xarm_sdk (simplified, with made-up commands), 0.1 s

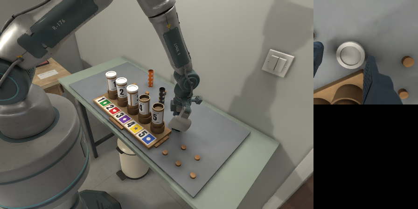R 554 -83 56, -1 0 -100, -41 -91 0, 66. Base. Camera 191 -571 667, 35 69 -63, 90 -43 3
arm.set_servo_cartesian([553.7, -82.6, 55.6, -179.9, 0.4, -24.5])
arm.set_gripper_position(627)
base.move(0.0, 0.0, 0.0)

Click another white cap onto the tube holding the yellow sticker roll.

arm.set_servo_cartesian([553.1, -80.4, 35.2, -179.9, 0.4, -24.5])
base.move(-0.1, 0.2, 0.0)
